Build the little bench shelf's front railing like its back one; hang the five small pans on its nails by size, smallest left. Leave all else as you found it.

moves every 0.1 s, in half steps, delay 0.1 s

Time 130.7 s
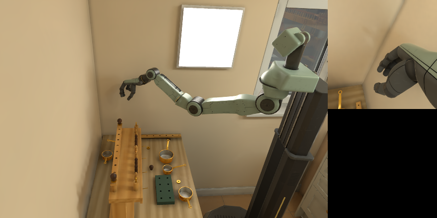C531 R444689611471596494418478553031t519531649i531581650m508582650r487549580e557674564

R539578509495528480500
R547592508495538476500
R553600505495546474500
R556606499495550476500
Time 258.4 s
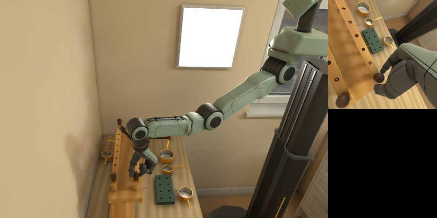C531 R479695445464590475573544552019t519530648i520583650m508552589r487548580e556637477

R482450502497498504500
R459452507493492511500
R437460514488486516500
R432482521484482518500
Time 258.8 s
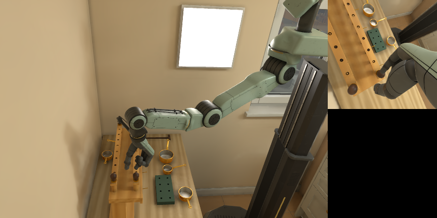C531 R472685445460586469567551554019t519530648i520583650m508552589r487548580e554634478

R441504526486480516500
R457516524489484511500
R472516516493492509500
R489510506497498506500
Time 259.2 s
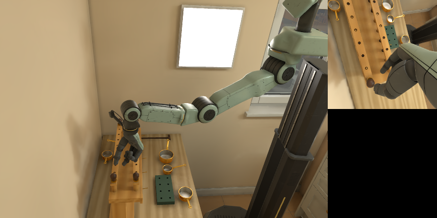C531 R461685450456579457556561556018t519530648i520583650m508552589r487548580e551633484

R498504500
hold
hold
hold
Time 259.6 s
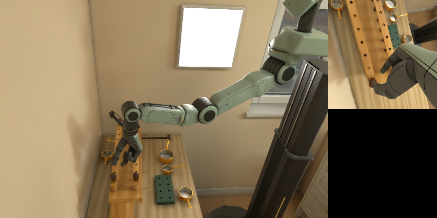C531 R459686450455577456553563556018t519530648i520583650m508552589r487548580e551634485

Rt500495501i500506501m499500505
Rt500483503i502517502m498503523
R500500500t501472502i505531501m498528549
Rt501465498i508533498m499565552
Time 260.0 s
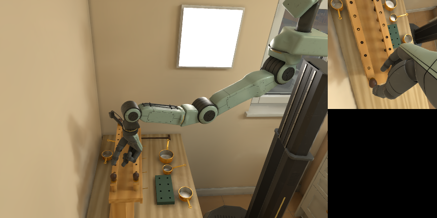C531 R459686450455577456554563556028t519523650i521591652m507552598r487548580e551634485

Rt500474496i505520497m501561532
Ri506511497m502543509
Rm502518501
Rm501508500
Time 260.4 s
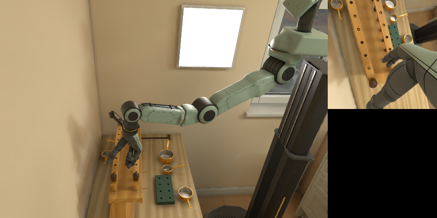C531 R459686450455577456554563556115t519488648i529624649m508620650r487548580e551634485

hold
hold
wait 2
R498498514498490500500t500506501i500495501m500499500
R496496529496480501500t500510501i500492501m500495500
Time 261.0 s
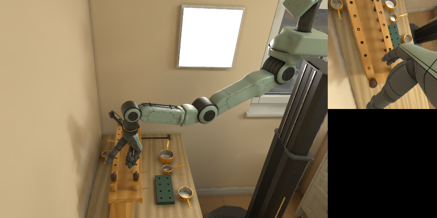C531 R459686450455577456554563556115t519487647i531625649m508625650r487548580e551634485

R494492547494470501500t500512501i500490501m500492500
R492488560492460503500t500511500i500490500m500490500
R493486571493454507500t500510500i500490500m500489500
R496482577493450511500t500506500i500491500m500489500
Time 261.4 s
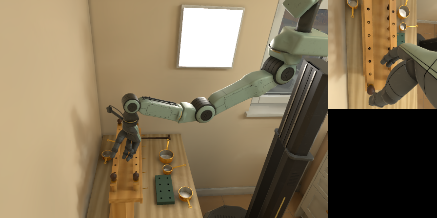C531 R458684461467574441536567565092t519502649i531612650m508615650r487548580e551638493

R505482582494446515500t500504500i500496500m500495500
R509482586494446517500i500497500m500495500
R518490590496448519500t500504500i500499500m500499500
R526494591499448520500t501509500i500497500m500497500r500500498
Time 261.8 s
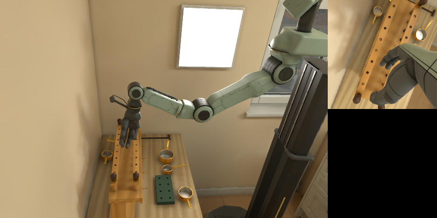C531 R460679479486569429500572569079t519507648i531605650m508606650r487548580e553646506

R536504592501448520500t500500501i500499500r500501500
R542510593503448520500t500497500r500500501
R550522590505448520500i500501500r500500501
R555530586507448519500
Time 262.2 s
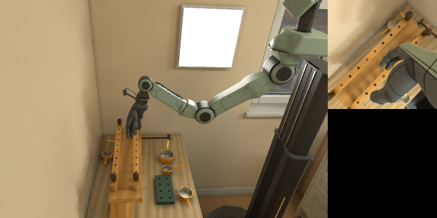C531 R469681500504569427462568562076t519509649i531604650m508605650r487548580e559657519

R561540581508448517500
R564546574508448517500
R565554566509448519500
R564562558509446519500
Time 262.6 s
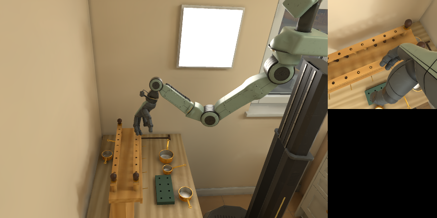C531 R484690518521575437431557545077t519508649i531604650m508605650r487548580e570668529

R561568551508448517500
R558572545509448519500
R555576537509448521500
R552578532509450521500
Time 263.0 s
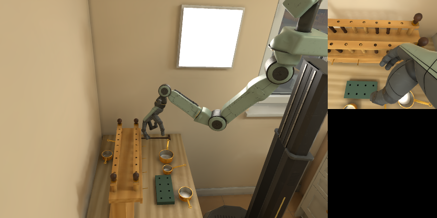C531 R498706529531582453411543515077t519508649i531604650m508605650r487548580e584677533

R549582524509450523500
R545586520509450525500
R540588515509452525500
R538592511512454527500
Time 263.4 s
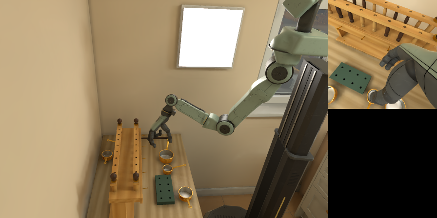C531 R507722535531590469405528486077t519508649i531604650m508605650r487548580e596684533

R535596508512454529500
R533598502514456530500
R528600498516458530500
R526600497516462530500
